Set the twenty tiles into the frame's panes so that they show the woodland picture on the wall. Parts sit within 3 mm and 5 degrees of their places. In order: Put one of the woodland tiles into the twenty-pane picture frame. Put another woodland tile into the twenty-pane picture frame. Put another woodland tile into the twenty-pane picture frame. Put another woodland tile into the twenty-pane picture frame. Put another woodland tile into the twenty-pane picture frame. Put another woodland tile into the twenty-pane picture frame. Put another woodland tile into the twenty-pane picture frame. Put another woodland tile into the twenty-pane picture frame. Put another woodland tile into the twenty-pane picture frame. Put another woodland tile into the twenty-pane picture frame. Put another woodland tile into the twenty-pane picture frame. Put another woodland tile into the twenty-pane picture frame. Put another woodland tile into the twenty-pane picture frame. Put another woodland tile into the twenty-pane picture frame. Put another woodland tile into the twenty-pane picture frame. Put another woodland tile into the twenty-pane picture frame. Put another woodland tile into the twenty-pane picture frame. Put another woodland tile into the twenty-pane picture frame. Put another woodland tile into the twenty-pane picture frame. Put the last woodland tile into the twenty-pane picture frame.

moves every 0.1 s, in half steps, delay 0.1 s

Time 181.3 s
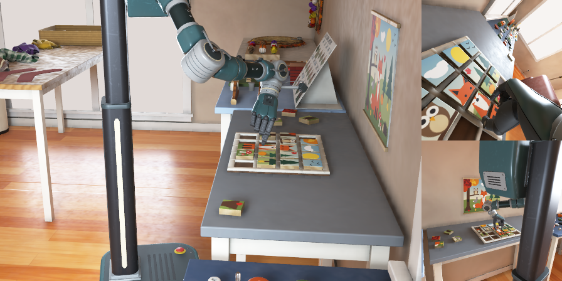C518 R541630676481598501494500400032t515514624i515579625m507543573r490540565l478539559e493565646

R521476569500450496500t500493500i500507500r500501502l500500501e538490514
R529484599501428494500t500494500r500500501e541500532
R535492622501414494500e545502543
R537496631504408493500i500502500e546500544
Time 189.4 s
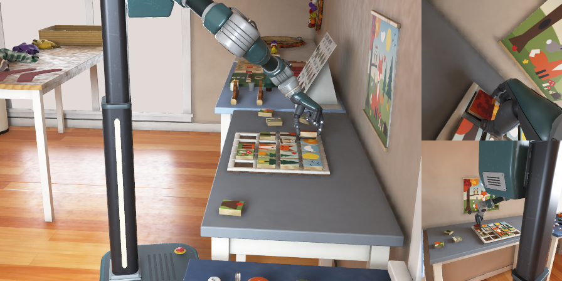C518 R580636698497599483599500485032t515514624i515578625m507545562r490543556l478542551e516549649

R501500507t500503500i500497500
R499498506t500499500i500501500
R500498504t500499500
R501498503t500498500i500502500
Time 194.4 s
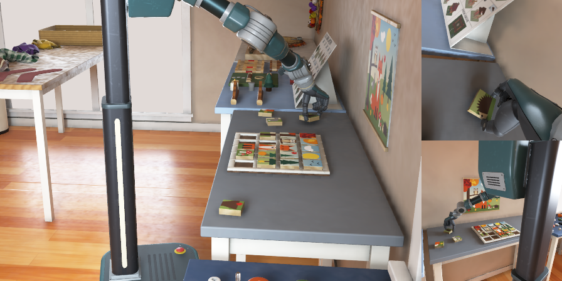C518 R594635758500600500582500557031t515514624i515578625m507543569r490540561l479540556e532549682

R465452448497530501500m500500497l500500498e488490431
R448470425497544501500e473502421
R439484409498552499500m500500497r500501497l500500498e461512419
R433492398496558500500e455516425
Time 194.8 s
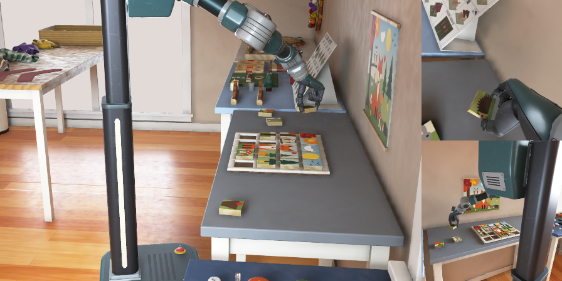C518 R586626746501600499593500536031t515514624i515579625m507543566r491540559l479540553e527549666

R431498395496560500500e453516432
R431502395495560502500t501511499m500501498r499501499l500501499e454512440
R431504395495562502500e455508445
R431502395495562502500e458504449
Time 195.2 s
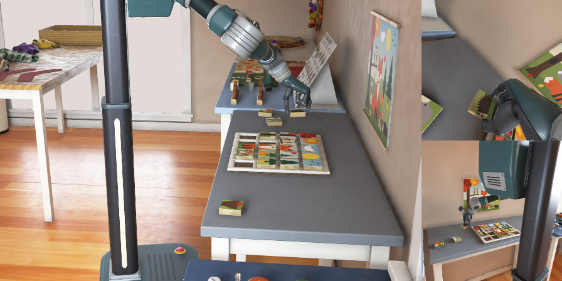C518 R571626723500600496600500493032t515514624i515579625m507544563r490541557l479541552e516551652

R431502395495560502500m500501500r500502499l500501499
R431502393495560504500
R431504393495562504500
R431504393495562504500e458488456
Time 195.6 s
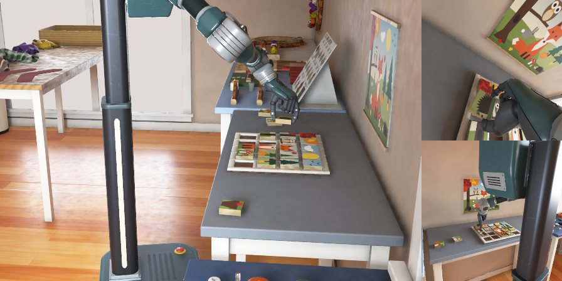C518 R557625701497600495587500450032t515514624i515579625m507545563r490543556l478542551e506551642

R431504395495560504500e459480454
R429502394494560506500e457476453
R430502392496562507500e456472452
R431502393497562505500e456464452
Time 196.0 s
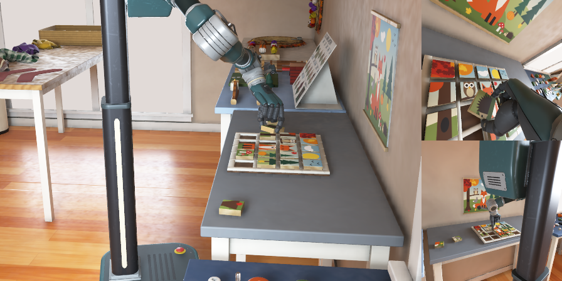C518 R542626678493600495557500418032t515514624i515579625m507545563r490543556l478542551e497546632

R431504393497560505500
R432504396497560505500
R435510399500558504500
R441516410500552504500
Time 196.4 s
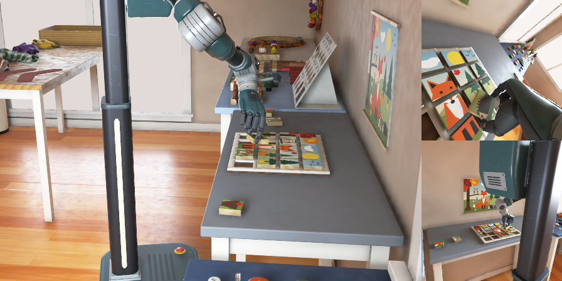C518 R527627656488599498516500401032t515514624i515579625m507545563r490543556l478542551e487537623

R455518429498540503500
R467514452499528502500
R481508476499514502500
hold
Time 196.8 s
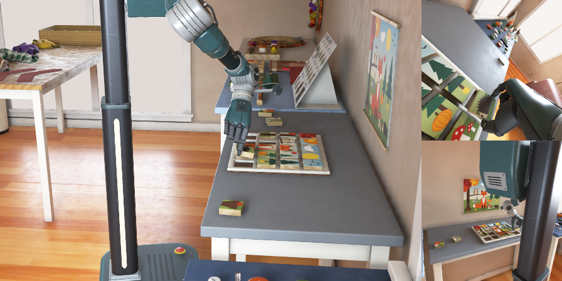C518 R518630642487599502489500401032t515514624i515579625m507545563r490543556l478542551e484533620

hold
R499498502500500500500
hold
hold
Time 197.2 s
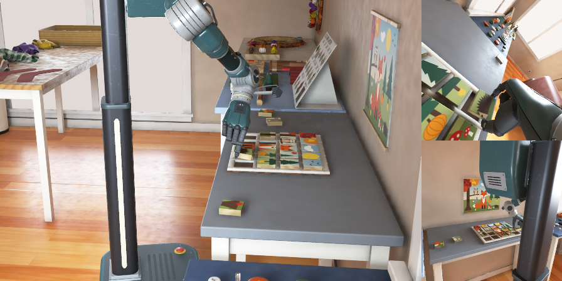C518 R518630642486599502488500401032t515514624i515579625m507545563r490543556l478542551e484533620

hold
R501500503501502507500
R503502502500506512500
R503510502t502511499i500490499
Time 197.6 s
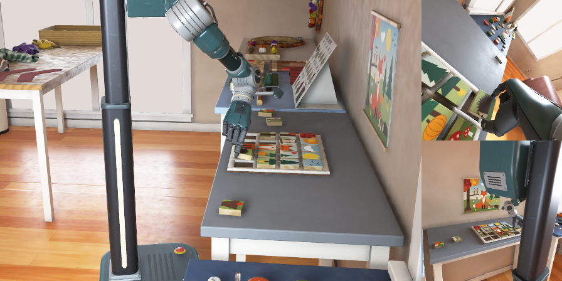C518 R518630642482598502486500401032t515514624i515579625m507545563r490543556l478542551e485534621

R501520503501502503500
R496524503
R497520501
R500514500
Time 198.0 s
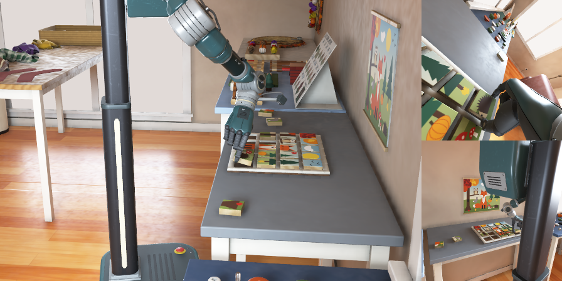C518 R519635642480598503485500401032t516515624i515579625m507545563r490543556l478542551e485537622

R503506502t500508499i501492499
R504500500t500503500i500497500
R504500500t500499500i500501500
R501500498t500499500i500502500
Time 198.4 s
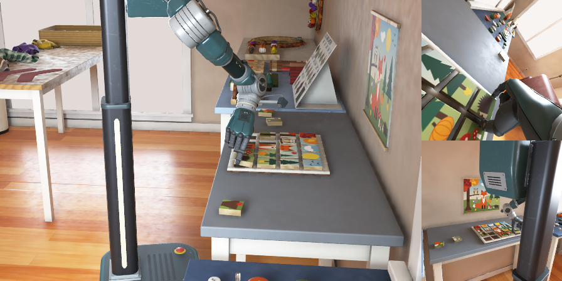C518 R520636642480598503485500401033t515514624i514580625m507545563r490543556l478542551e486538623

Rt500498500i500502500
R498498499t500498500i500502500
Rt501498500i500502500
Rt500498500m500499502r500499502l500499501
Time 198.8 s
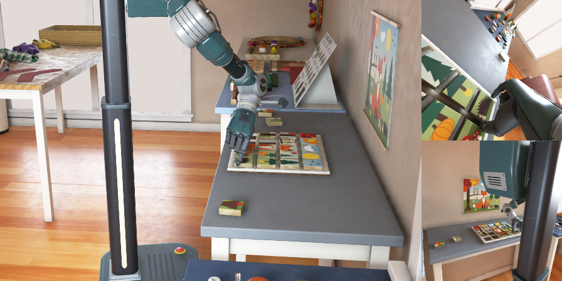C518 R520636641481598503485500401037t515512624i514582625m507545563r490543556l478542551e486538623

Rt500499500m500499506r500498504l500498504
Rr500499504l500499503
Rr500500503l500500503
Rt499500500i500499500m500500506r500499507l501499506
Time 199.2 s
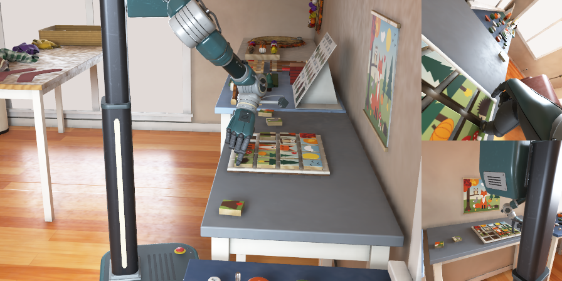C518 R520636641481598503485500401037t516511624i514583625m507544569r490542560l478541554e486538623

R496492503t500505500i501495500r500499506l501498505
R499486502t500510500i501490500m500500501r500499502l501499501
R499478502t500511499i501490499m500500497r500500497l501500497
R498472499t500498500i500503500m500500501r500500501l500500501
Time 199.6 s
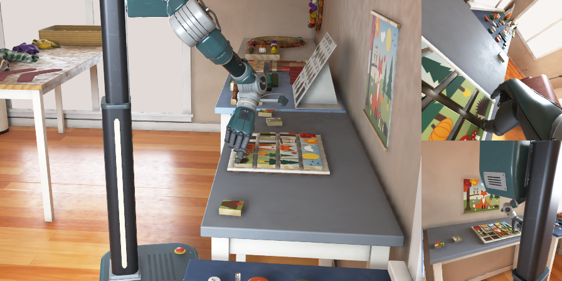C518 R520634641481598503485500401025t515519624i515574625m507544571r490541563l479539557e485536622

R495470484l500500502
R491474463499500497500t500495501i500505501r500500502l500500502
R483480428498502495500t500494500i500506500r500500501l500500501
R479486399499504493500t500494500i500505500
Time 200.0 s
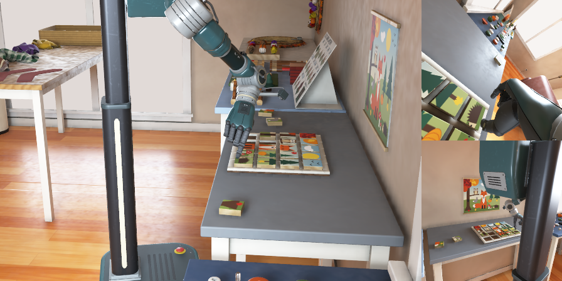C518 R518628633482598502485500401033t515514625i515580626m507544574r490541565l479539559e482528618

R475492376499504490500
R475496369499504490500
R477496382499504490500
R479496401498502492500
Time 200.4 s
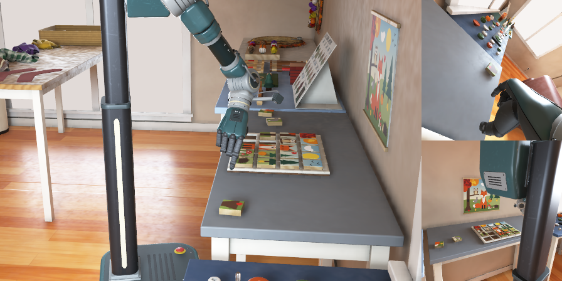C518 R513627607489599502482500402041t515508625i515585625m507544574r490540566l478539559e476514614

R485498425497502494500
R488498440498502495500
R487500442498502495500
R485500432498502495500
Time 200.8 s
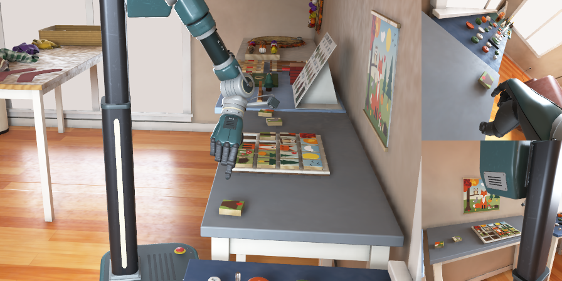C518 R510628590494600501480500402041t515508625i515585625m507544574r490540566l478539559e475510614

R481508411498502492500
R480516397498502492500
R481520411499502493500
R487514438498502495500
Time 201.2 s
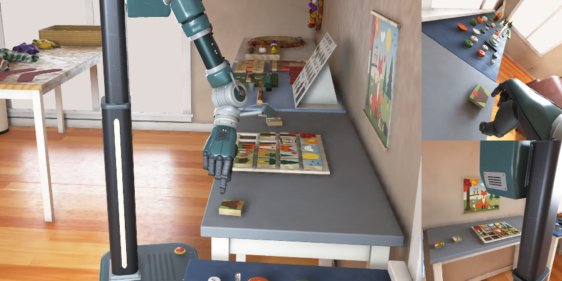C518 R507631572499600501479501402041t515508625i515585625m507544574r490540566l478539559e475511614

R493508468
hold
R499498502
hold
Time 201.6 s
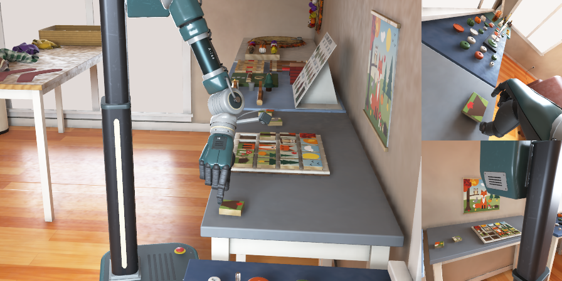C518 R506632568500600500479500402041t515508625i515585625m507544574r490540566l478539559e475513614

hold
hold
R503520502
R506538501t500503500i500497500
R506540501t500505500i500495500
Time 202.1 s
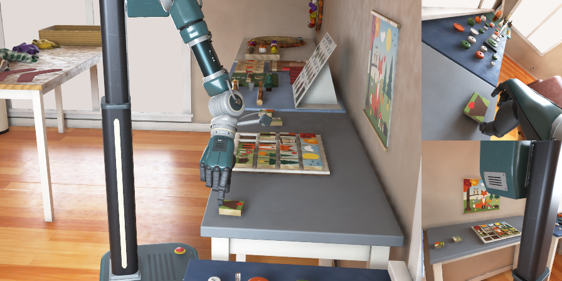C518 R507637567500600500479500402039t515509625i515584625m507544574r490540566l478539559e475517615

R502526501t500505500i500495500
R498512503t500504500i500495500
R496504503t500503500i500495500
Rt500499500i500499500
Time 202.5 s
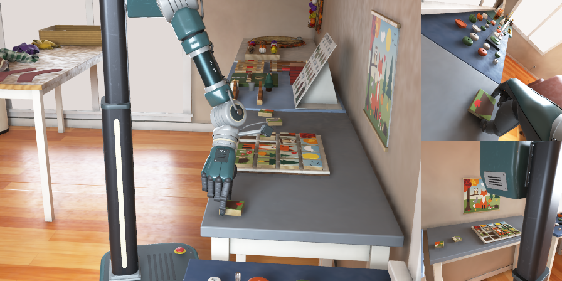C518 R507640567500600500479500402034t515513625i515579625m507544574r490540566l478539559e476521615

Rt500503500i500496500
Rt500508499i500492499m500500497r500500497l501500498
Rt501510499i501491499
R498494503t501512499i501490499m500500497l501501497
R499478502i501489499m500500497r500500497l501500497
R500460504t500511499m500500497
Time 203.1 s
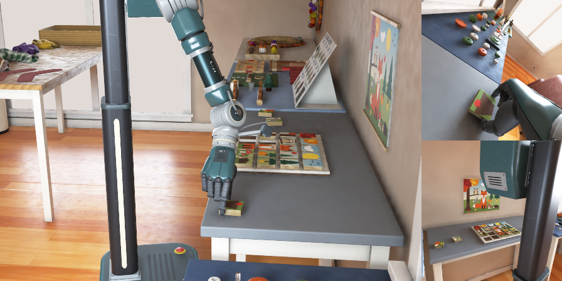C518 R507639568500600500479500402032t515514624i515578625m507544571r490540563l479540557e476520615

R502446517498492499500m500500497r500500497l500500498
R506446535500478500500m500500497r500500497l500500498
R510456565501456503500
R515472596501438503500m500500497r500501497l500501498
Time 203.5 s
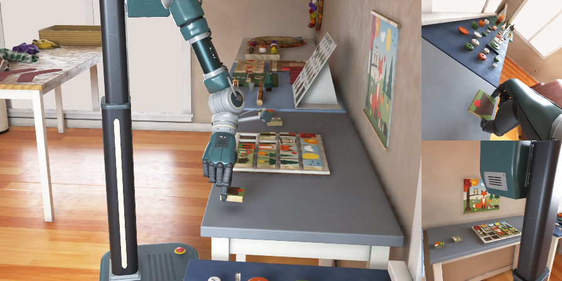C518 R508629572499600500490499401032t515514625i515578625m507544567r491540559l479539554e474507614

R518484620501424503500
R520492628501418503500m500500497l500501498
R523498632499414502500m500501498r499501499l500501499
R523500632499414502500
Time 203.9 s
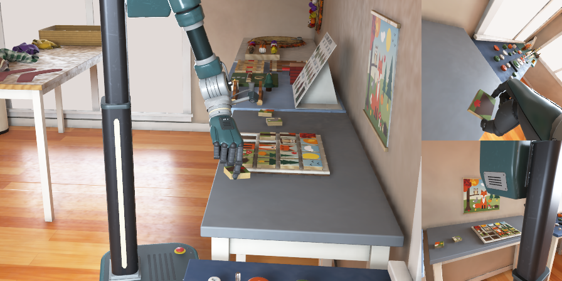C518 R513626597497600498545500410032t515514624i515578625m507544564r491541557l479541552e474502614

R523500632499414502500
R523500632499414502500r500501499l500501499
R523500632499414502500
R521500626497416501500
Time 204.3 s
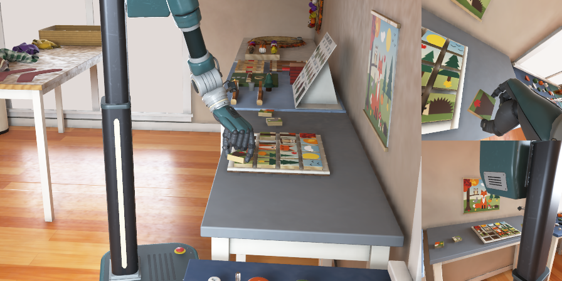C518 R519626628497600494592500461032t515514624i515578625m507545563r490542556l478542551e474504614

R516500598498434499500
R512500569500454500500
R509500553500464500500
R508500551498468499500
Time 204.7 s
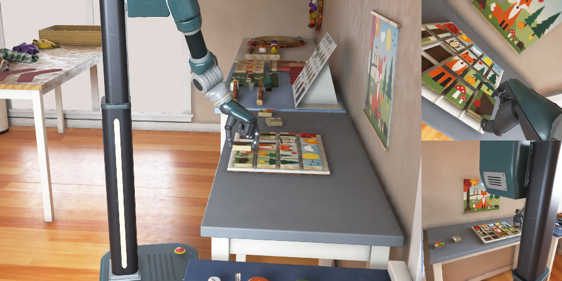C518 R522626644499600492600500497032t515514625i515578625m507545563r490542556l478542551e474508614

R508498543501474498500
R505498537501478498500
R504498534500478500500
R506500542500474500500
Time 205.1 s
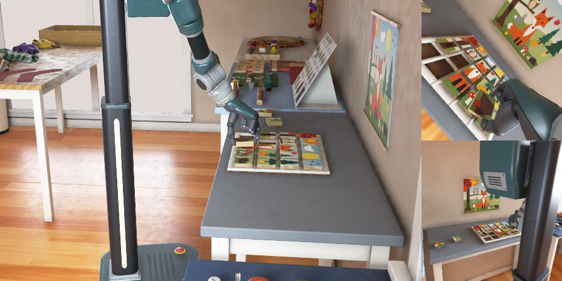C518 R524626652502600492599500516032t515514624i515578625m507545563r490542556l478542551e475510614

R511500566498458499500
R516498591497440498500
R517498601499434497500
R516498598499436497500e522538510
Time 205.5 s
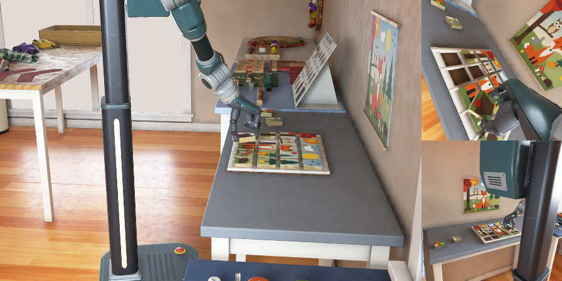C518 R527626667505599491587500549032t515514624i515578625m507545563r490542556l478542551e476517615

R516498594499438497500
R519500593499438497500
R516502591499440497500
R516504591498440495500
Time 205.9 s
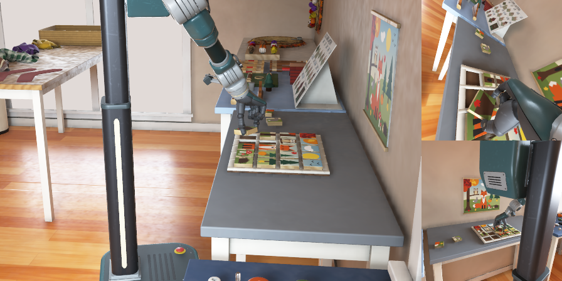C518 R531627689510599494553500585032t515514625i515578625m507545563r490542556l478542551e485525618

R515512593497438496500
R513516583499444497500e599510553
R512512557499460497500e573498541
R502506533499476497500e544496527
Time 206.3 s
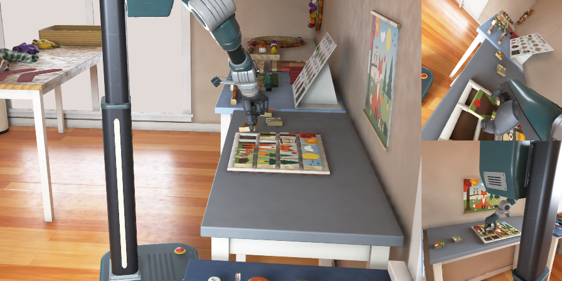C518 R535630705513599498520500598032t515514624i515578625m507545563r490542556l478542551e504527628

R497502514e522496514
R494500506500496500500e509496505
hold
hold
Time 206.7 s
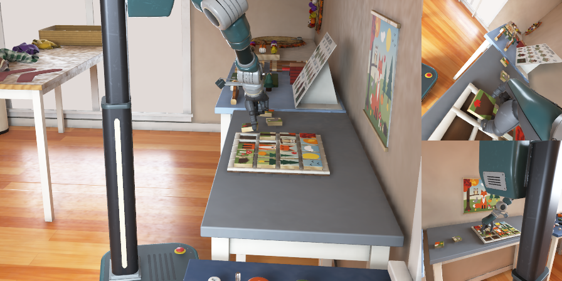C518 R535630707514599498512500599032t515514624i515578625m507545563r490542556l478542551e506527629

hold
hold
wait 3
R492514507500500496500
R489528508499502493500
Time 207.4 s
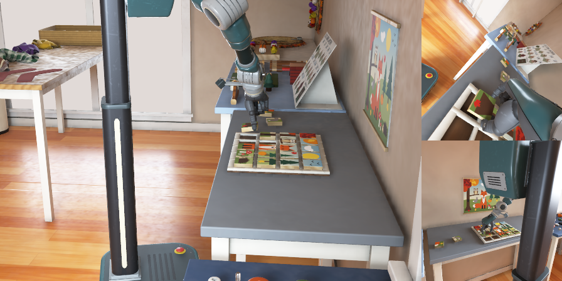C518 R536630708514599498512500599032t515514624i515578625m507545563r490542556l478542551e506528629

R488532505
R495524502499500497500
R496512503
R494506503t500508499i501492499
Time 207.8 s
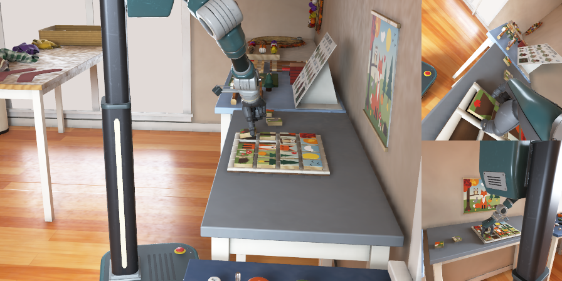C518 R534636708517598498512500599032t515514624i515578625m507545563r490542556l478542551e503534630

R492502502t500503500i500497500
R492500502t500499500i500501500
Rt500499500i500501500
Rt500498500i500502500
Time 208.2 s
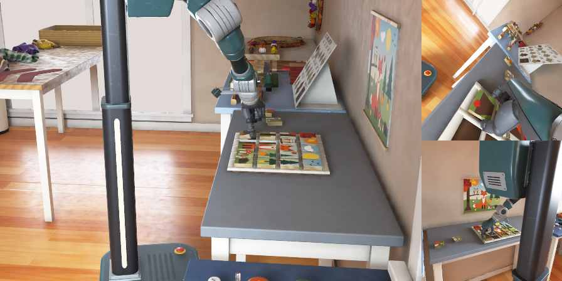C518 R533637708518598498512500599034t515512625i515579626m507545563r490542556l478542551e502535629

Rt500498500i500502500
Rt500497500i500503500
Rt500499500m500499503r500499502l500499501
Rm500499506r500497503l501497503
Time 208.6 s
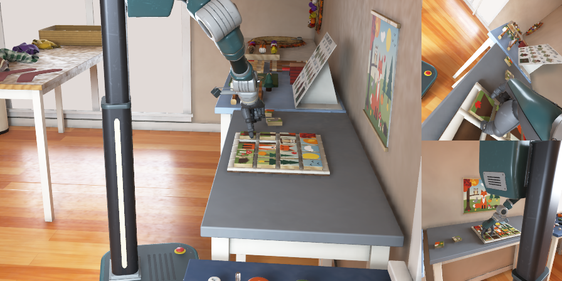C518 R533637708517598498512500599038t514510625i515582626m507545563r490542556l478542551e502535629

Rr500498506l500499504
Rm500500506r500499504l500499503
R496498503m500500506r500500503l500499506
R496486503r500500502
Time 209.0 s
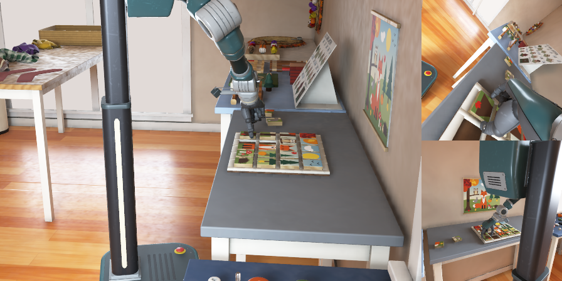C518 R533637708517598498512500599038t515510625i515583625m507544570r490540561l478540555e502535629

R498472503r500500502
R506464515r500500502
R515464531501498503500t500498500i500503500r500500502l501500501
R530470558499494506500r500500502
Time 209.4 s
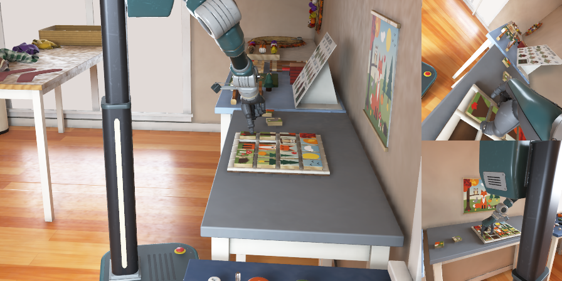C518 R534631710517598498512500599038t515510625i515583625m507544574r490540564l478539559e504532629

R546480581500492509500r500500502
R554490596500492509500
R557494603500490509500
R556498605500490509500
